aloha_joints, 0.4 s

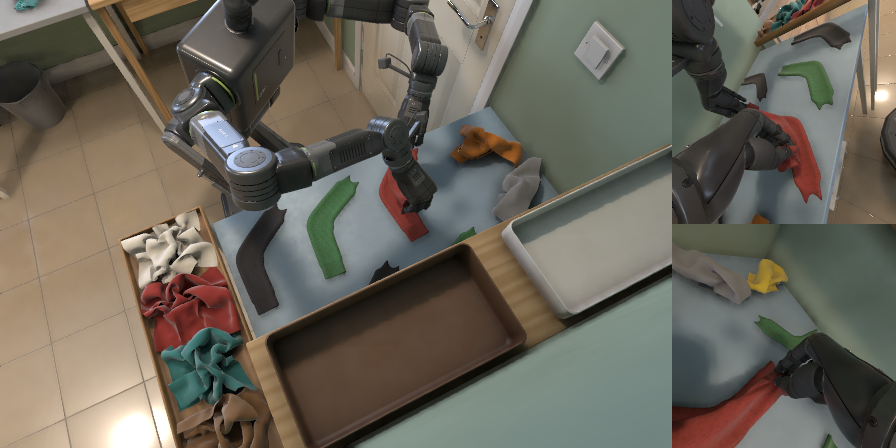R joints 124 28 -114 95 -107 71 -94, 600 -125 106, 0 0 -100, 97 -26 0, 0, tips 16 39 125, 22 52 126, 5 50 125, -12 47 122, -28 49 109. L joints 87 29 -64 96 93 -76 -17, 493 16 105, 0 0 -100, -15 99 0, 0, tips 15 -47 123, 24 -55 127, 4 -52 127, -12 -47 122, -28 -49 109. Torso joints 191. Base. Camera 668 -619 1043, -21 34 -92, 88 47 -3
[1.524, 0.505, -1.114, 1.680, 1.616, -1.322, -0.299, 0.00, 0.015, -0.047, 0.123, 0.024, -0.055, 0.127, 0.004, -0.052, 0.127, -0.012, -0.047, 0.122, -0.028, -0.049, 0.109, 2.156, 0.483, -1.988, 1.651, -1.862, 1.241, -1.644, 0.00, 0.016, 0.039, 0.125, 0.022, 0.052, 0.126, 0.005, 0.050, 0.125, -0.012, 0.047, 0.122, -0.028, 0.049, 0.109, 0.191, 0.000, 0.000, 0.000]

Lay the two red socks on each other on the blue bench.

[1.473, 0.481, -1.125, 1.655, 1.638, -1.321, -0.437, 0.00, 0.019, -0.073, 0.109, 0.020, -0.036, 0.118, 0.005, -0.041, 0.121, -0.012, -0.047, 0.122, -0.028, -0.049, 0.109, 2.139, 0.518, -2.026, 1.753, -1.921, 1.295, -1.457, 0.00, 0.019, 0.070, 0.110, 0.019, 0.033, 0.118, 0.005, 0.042, 0.121, -0.012, 0.047, 0.122, -0.028, 0.050, 0.109, 0.191, 0.000, 0.000, 0.001]
